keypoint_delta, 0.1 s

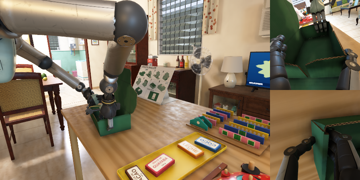R -148 368 706, -13 96 24, -44 -27 86, 4, tips 0 -6 143, 23 16 146, 0 15 146, -23 14 145. L -235 331 916, 53 11 -84, -82 34 -47, 126, tips 0 81 142, 23 -77 145, 0 -76 145, -23 -82 142. Base. Camera 411, -1 25 97, 100 4 0

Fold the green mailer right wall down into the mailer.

R500504501497498503501501495t500515493i500487495m500489496r500491496 L502507502496492498500507501t500502498i500506501m500509501r500514504 B500500500
